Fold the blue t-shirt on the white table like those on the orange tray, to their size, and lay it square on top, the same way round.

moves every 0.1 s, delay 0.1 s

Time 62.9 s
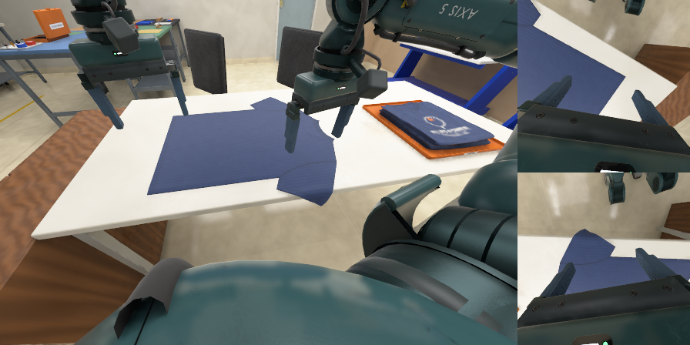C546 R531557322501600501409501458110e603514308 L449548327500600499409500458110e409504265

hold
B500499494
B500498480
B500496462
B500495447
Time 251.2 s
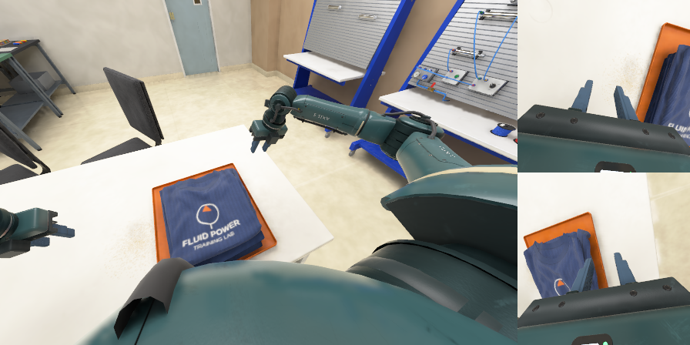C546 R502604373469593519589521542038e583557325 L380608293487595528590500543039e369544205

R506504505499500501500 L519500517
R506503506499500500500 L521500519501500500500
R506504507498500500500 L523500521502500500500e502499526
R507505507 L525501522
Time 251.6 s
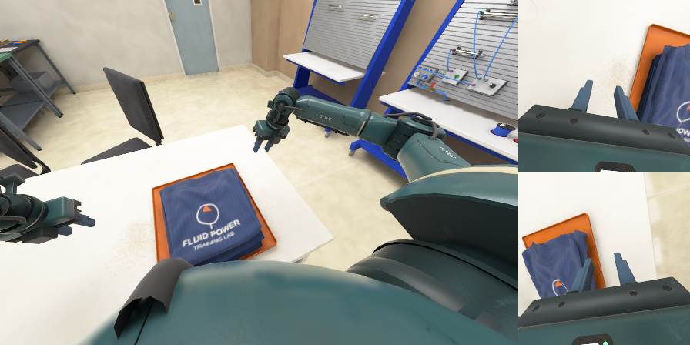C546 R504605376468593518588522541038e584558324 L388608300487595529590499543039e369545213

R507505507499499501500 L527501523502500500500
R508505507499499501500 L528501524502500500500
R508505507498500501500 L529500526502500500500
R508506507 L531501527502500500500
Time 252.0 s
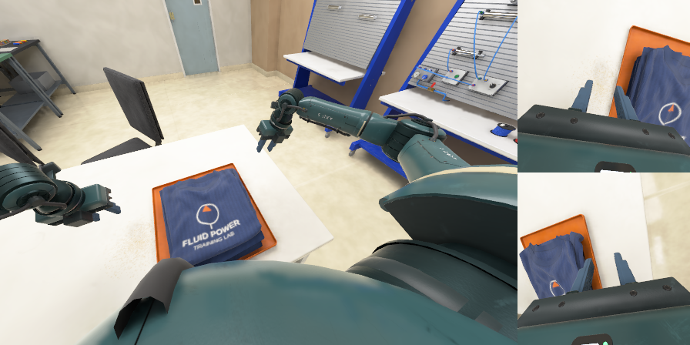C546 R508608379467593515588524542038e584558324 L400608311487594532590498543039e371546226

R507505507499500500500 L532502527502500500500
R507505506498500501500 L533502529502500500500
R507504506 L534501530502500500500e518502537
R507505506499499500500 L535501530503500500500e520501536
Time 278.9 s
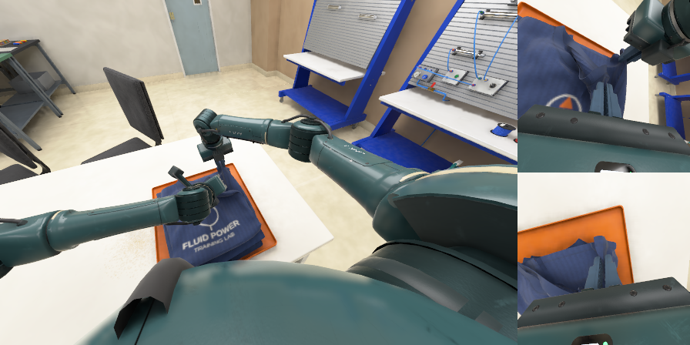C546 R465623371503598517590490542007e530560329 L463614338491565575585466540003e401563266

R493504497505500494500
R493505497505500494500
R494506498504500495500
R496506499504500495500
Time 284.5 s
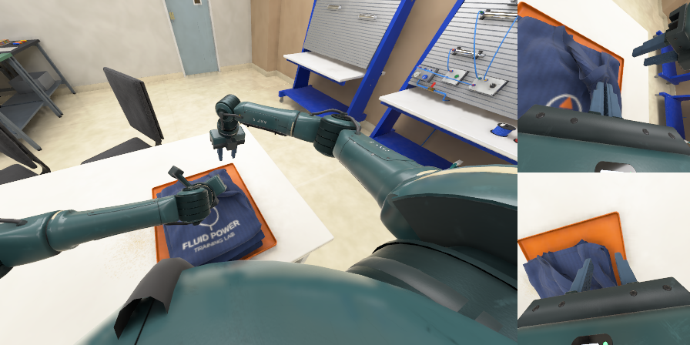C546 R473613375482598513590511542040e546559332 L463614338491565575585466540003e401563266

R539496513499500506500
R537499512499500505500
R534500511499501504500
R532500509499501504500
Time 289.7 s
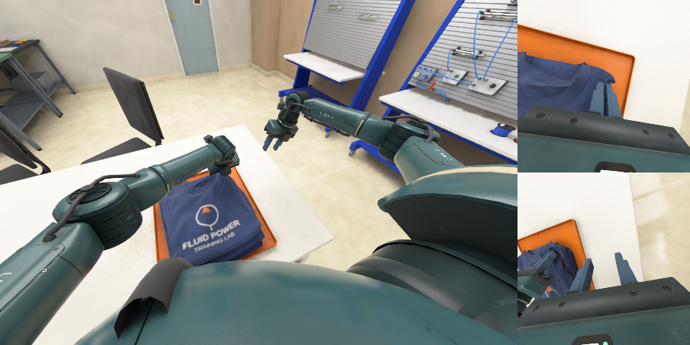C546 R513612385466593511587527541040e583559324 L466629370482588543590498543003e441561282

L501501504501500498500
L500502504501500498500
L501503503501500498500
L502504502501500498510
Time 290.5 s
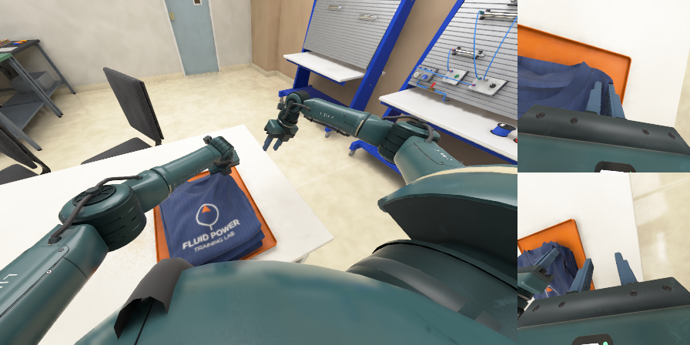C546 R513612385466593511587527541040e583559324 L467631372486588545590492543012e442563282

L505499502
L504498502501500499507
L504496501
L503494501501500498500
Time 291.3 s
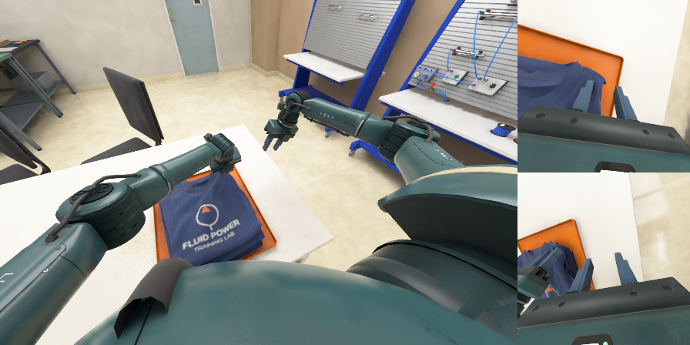C546 R513612385466593511587527541040e583559324 L469628373490588547590487543038e442561282

L500489499501500499500
L501488499
L500487499
L500485498500500500503
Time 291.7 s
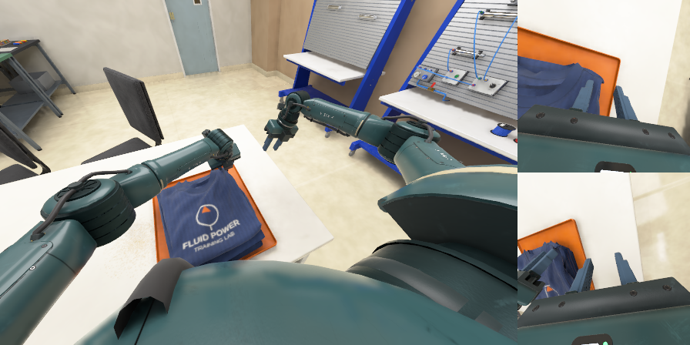C546 R513612385466593511587527541040e583559324 L469623373491587548589486542038e438559283

L495482494499500500500
L488481489498500500500
L482480485498500500500
L477481482497500500500
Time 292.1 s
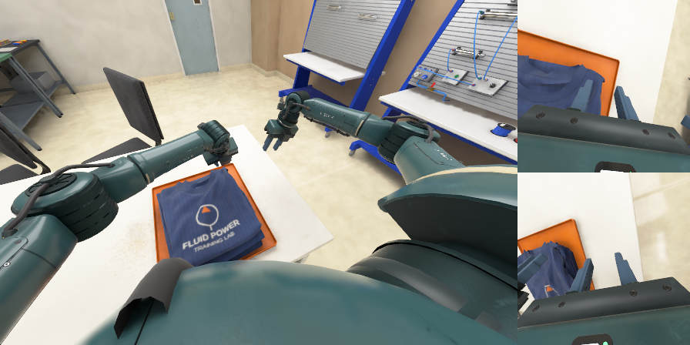C546 R513612385466593511587527541040e583559324 L467616370491588547590487542041e431555282

L474483480497501500500
L471487478497501500500
L467489475497500500500
L463490472497500500500
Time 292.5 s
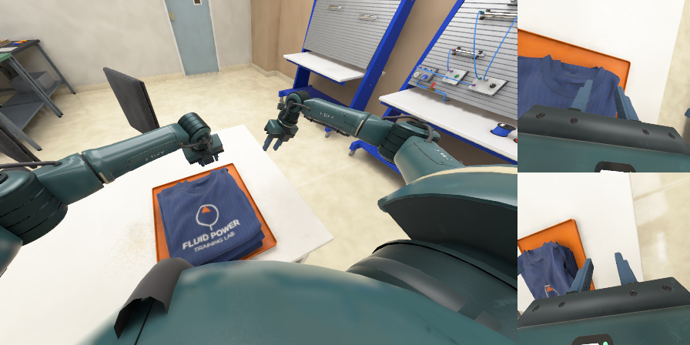C546 R513612385465593511587528541040e583560324 L456608362491589544590488542041e416551278

L461491470497500500500
L458492469497500500500
L458494469497500500500
L459496468497500500500e466491469
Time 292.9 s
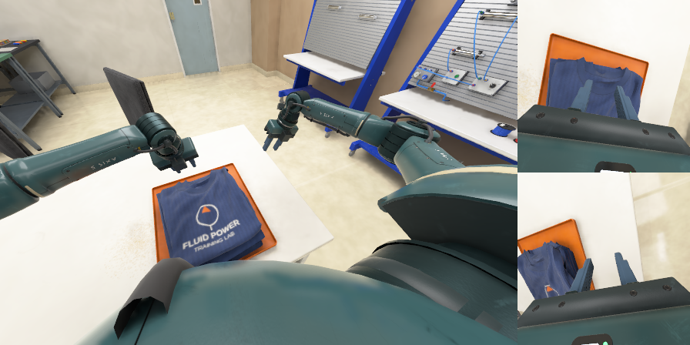C546 R513612385465593511587528541040e583560324 L439604349491591540590490543041e398549268

L461498469497500499500e469494467
L463499471497501499500e473496467
L465500471497501499500
L467501472497500498500
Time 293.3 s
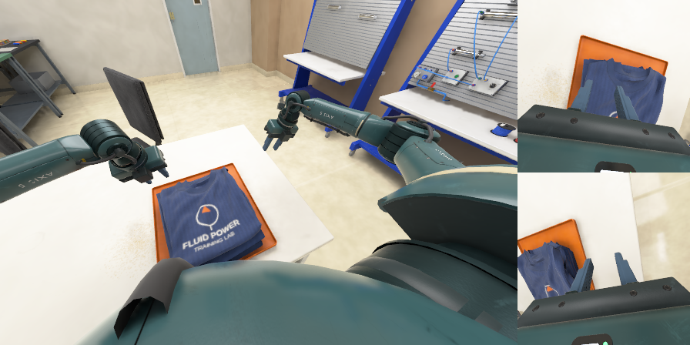C546 R513612385465593511587528541040e583559324 L422603336492593537590491542041e384546254

L468501474498500498500
L470501475498500498500
L472500476498500498500
L474500477498500498500
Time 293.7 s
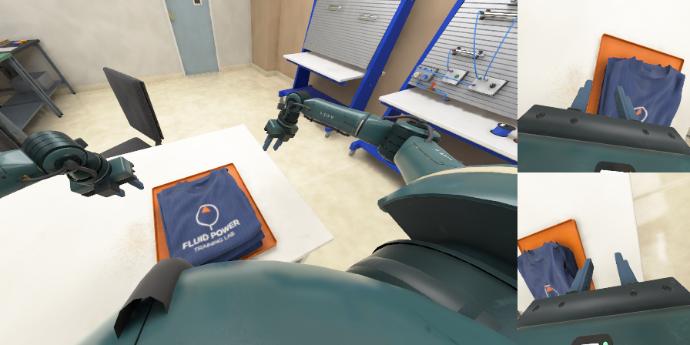C546 R513612385466593511587527541040e583559324 L408603324495594534590490542041e376546239

L476500478498500498500
L478500480498500498500
L480500482499500498500
L483501484499500498500
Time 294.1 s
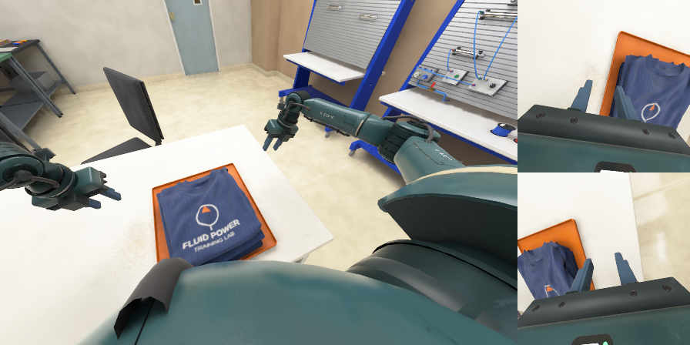C546 R513612385466593511587527541040e583559324 L398603315498595532590488543041e372546228

L485501486499500498500
L488500489
L493499494
hold
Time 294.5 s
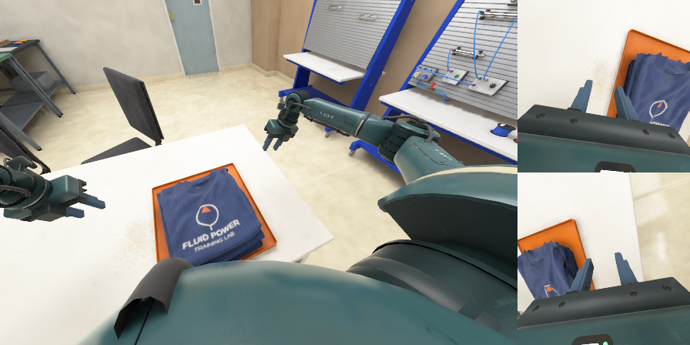C546 R513612385466593511587527541040e583559324 L391603309500595531589486543041e370546220

hold
hold
R497500498501498499503
R494500497501495498505
R492501496502493498500
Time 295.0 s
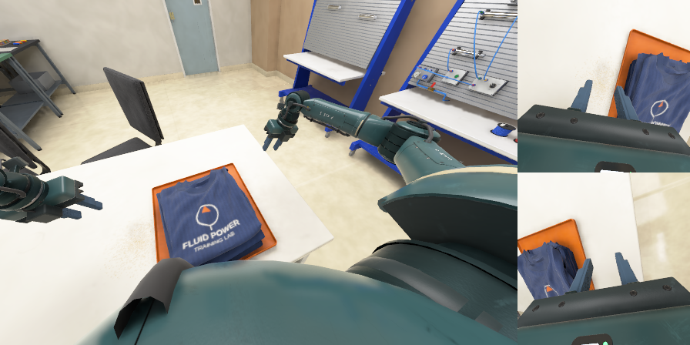C546 R513612385466593511587527542043e583559324 L391603308500595531589486543041e370545219

R493501495502492497504
R491501494502491497500
R490500494503490497504
R489501493503489496500
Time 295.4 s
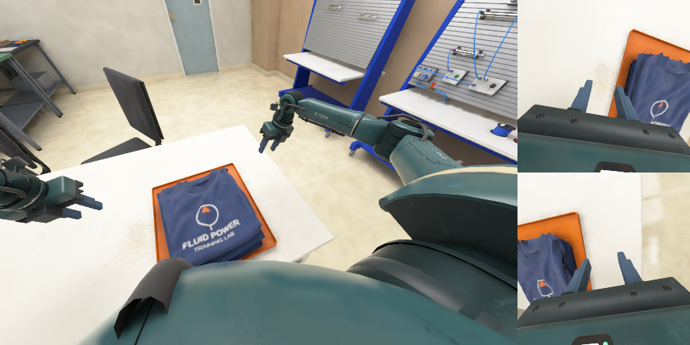C546 R509612383468594509582522553049e580559326 L391603308500595531589486543041e370545219

R489501493503489496504
R488502492502488496500
R487502492502487496504
R486501492503486496500
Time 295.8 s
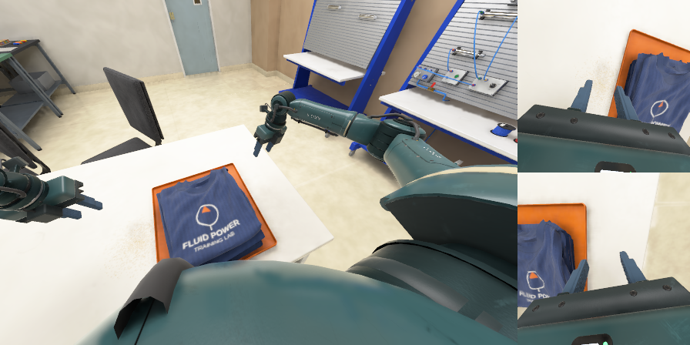C546 R504613380473596508573515567057e577559327 L391603308500595531589486543041e370545219

R486501491503486495504
R486502491503485495500
R486503491502485496505
R486503491502485496500
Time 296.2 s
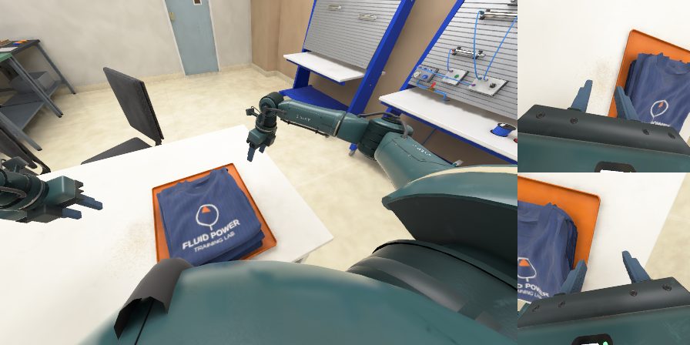C546 R498613376478597507557507582065e571559329 L391603308500595531589486543041e370545219

R486502491502484495503
R485502491502484495500
R485503491502483495504
R484503491502482496500
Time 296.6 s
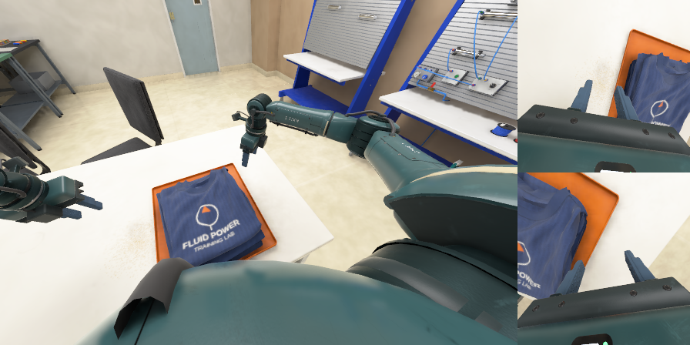C546 R492614372483598505537502593073e565559330 L391603308500595531589486543041e370545219

R484503490502482496504
R484504490502481495500
R484504491501481495503
R485504491500482496500
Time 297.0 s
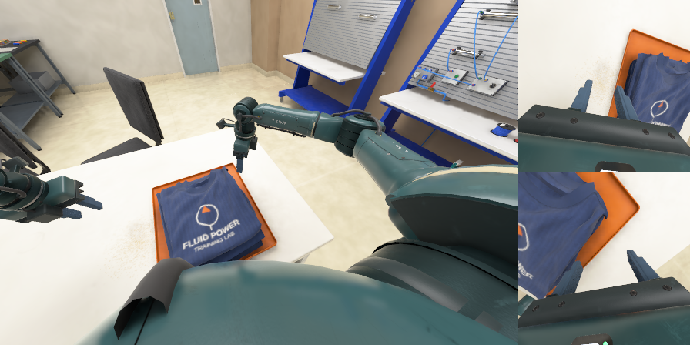C546 R485616368489599504510497599081e557559331 L391603308500595531589486543041e370545219

R486504491500483496500
R487504492501484496500
R488505492501485497504
R490506493500487497500
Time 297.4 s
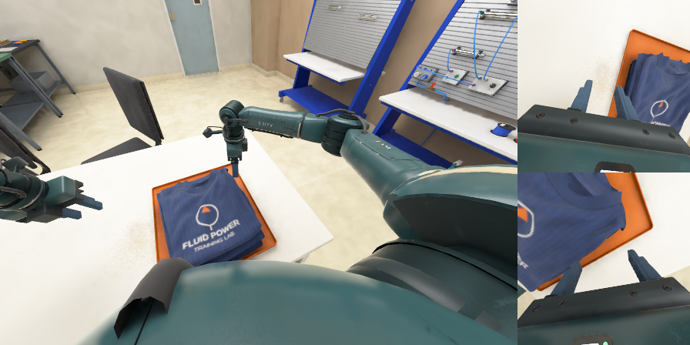C546 R479618365494600502484497599084e549559332 L391603308500595531589486543041e370545219

R492506495499489498500
R493506496500491498500
R495508496500493498500
R495509496500493499500
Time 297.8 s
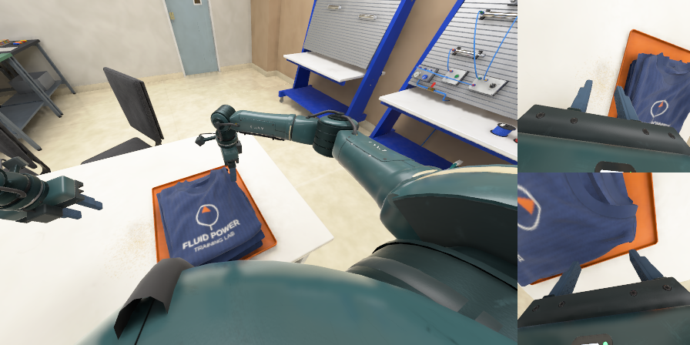C546 R475620362498600501467498594088e544559331 L391603308500595531589486543041e370545219

R496510497500494499500
R497510498500496499500
R498510499499497500500
R499509499500498500500
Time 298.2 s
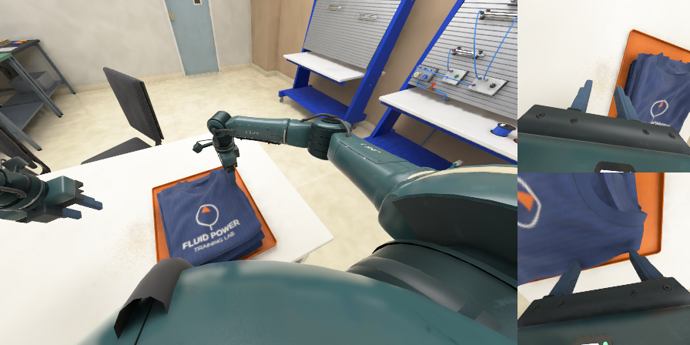C546 R473624361500600501459499591088e542561331 L391603308500595531589486543041e370545219

R500508500500499500500
R500507500
R500507500
R500507500
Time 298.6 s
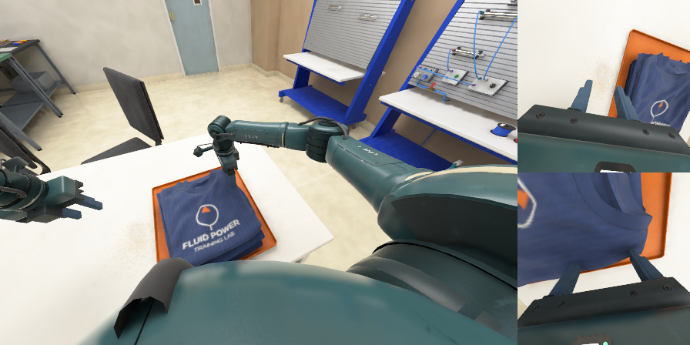C546 R473628361500600500457500590088e541562330 L391603308500595531589486543041e370545219

R500507500
R500506500
R500505500
R500505500
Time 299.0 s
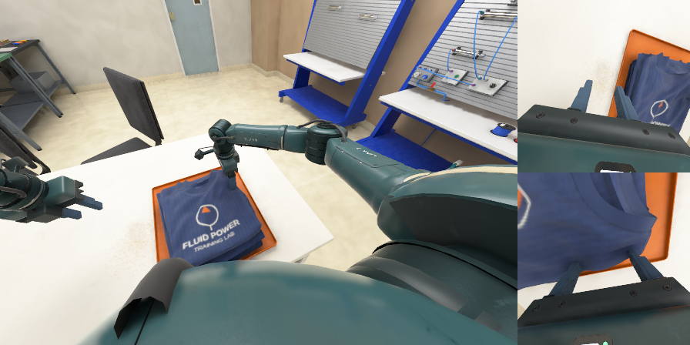C546 R473631361500600500457500590088e540564330 L391603308500595531589486543041e370545219

R500504500
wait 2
R500501500
hold
R500503500
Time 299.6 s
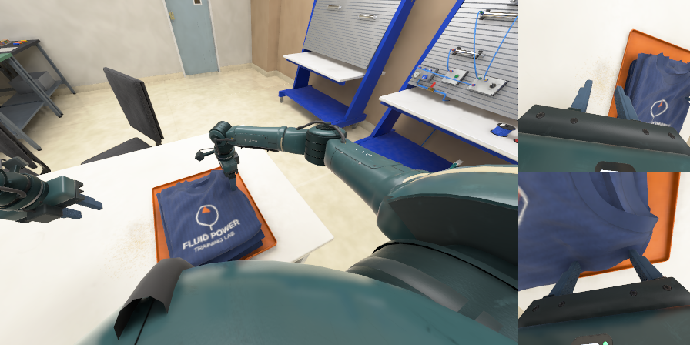C546 R473632361500600500457500590088e540564330 L391603308500595531589486543041e370545219

R500504500
R500504500
hold
R500501501
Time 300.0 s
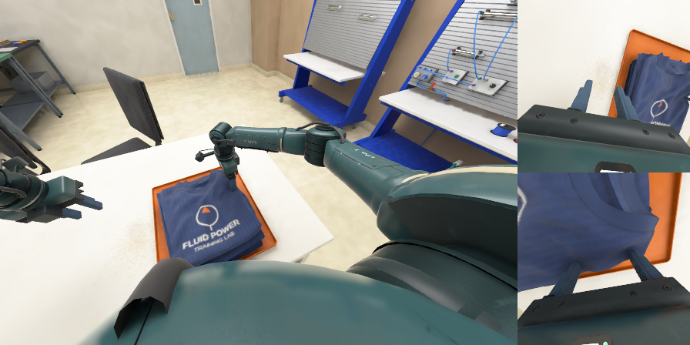C546 R473633361500600500457500590088e540564329 L391603308500595531589486543041e370545219

R500499501
R500496500
R500494500
R500493501
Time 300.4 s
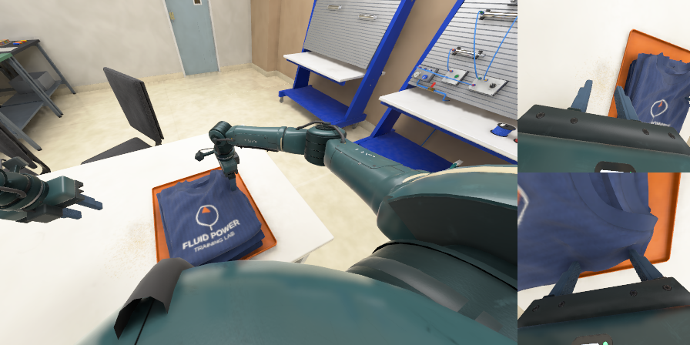C546 R473632361500600500457500590088e540564330 L391603308500595531589486543041e370545219

R500491501
R500489500
R500488500
R501487501
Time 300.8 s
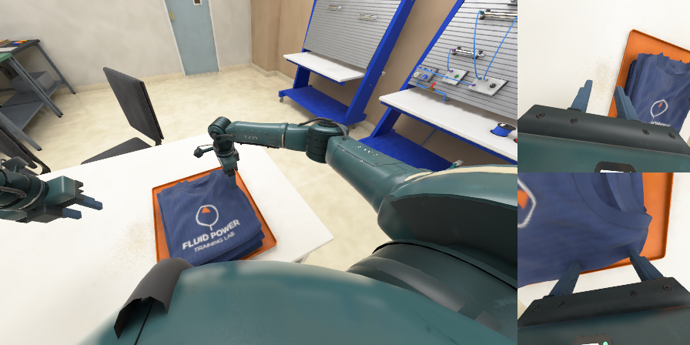C546 R473628361500600500457500590088e541562330 L391603308500595531589486543041e370545219

R501486501
R503485501
R506483501500500501500
R511481502
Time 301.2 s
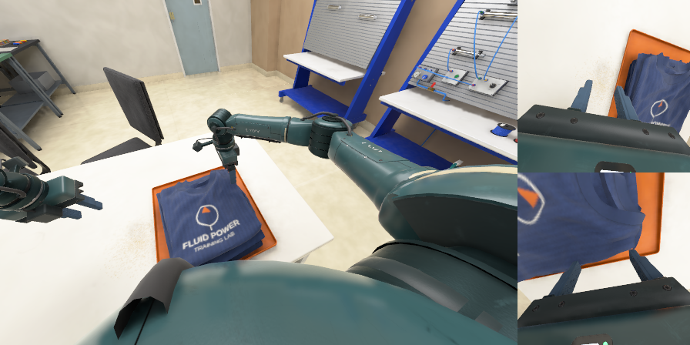C546 R474621361500600500457500590088e542560331 L391603308500595531589486543041e370545219

R517480504501500502500
R521479505501500503500
R524480505501500503500
R526482505501500503500
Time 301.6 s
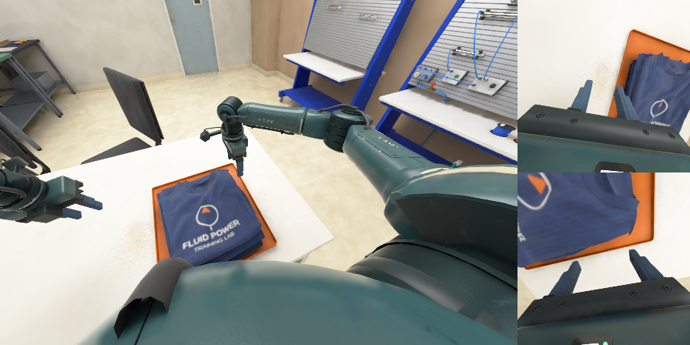C546 R482612363496600502457497590088e551556332 L391603308500595531589486543041e370545219

R526484505501500504500
R527486504501500504500
R528487503501500503500
R530489502501500503500
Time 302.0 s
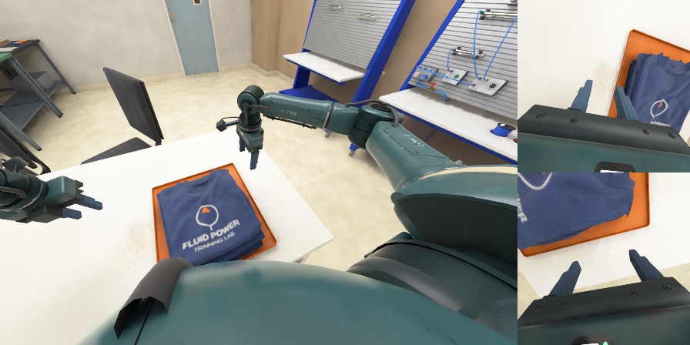C546 R493606365490599504458492590088e565554332 L391603308500595531589486543041e370545219

R531490502501501503500
R530492502500501503500
R530493502500500503500
R528494501501500503500
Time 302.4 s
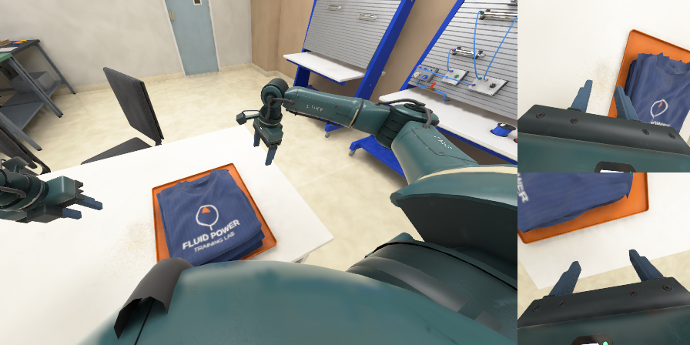C546 R507601365486599505459489590088e579552328 L391603308500595531589486543041e370545219

R525495501501500503500
R521496501501500502500
R516497501
R509499500500501501500
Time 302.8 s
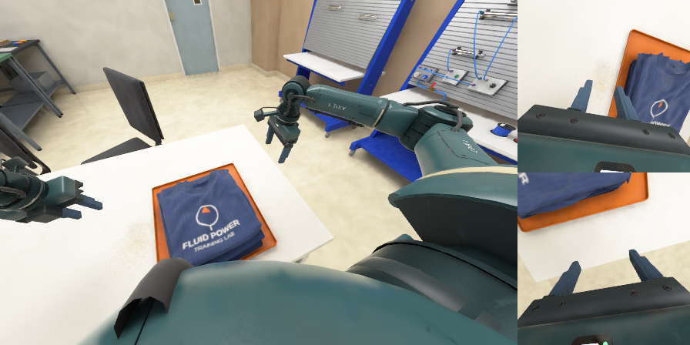C546 R517599366482598507459486590088e589550323 L391603308500595531589486543041e370545219

hold
R500500500
hold
hold
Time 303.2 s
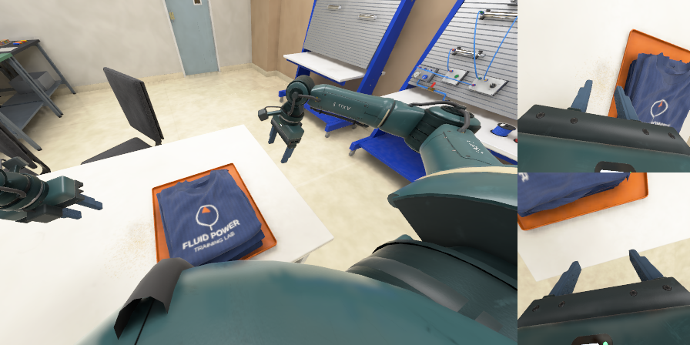C546 R518599366481598507460486591088e591550322 L391603308500595531589486543041e370545219

hold
hold
hold
hold
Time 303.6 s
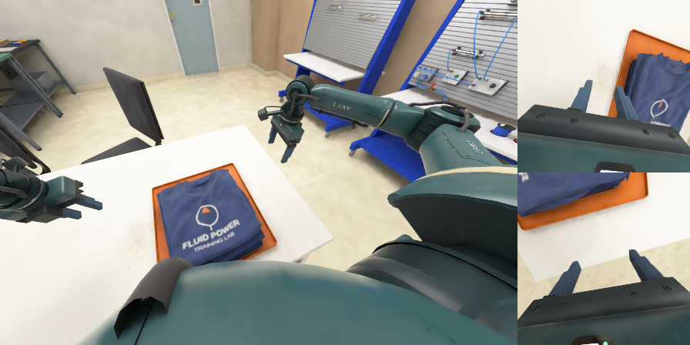C546 R518599366481598507460486591088e591550322 L391603308500595531589486543041e370545219

hold
hold
hold
hold
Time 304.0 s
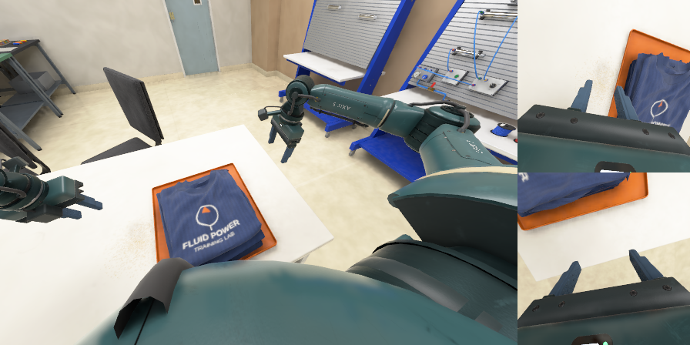C546 R518599366481598507460486591088e591550322 L391603308500595531589486543041e370545219

done
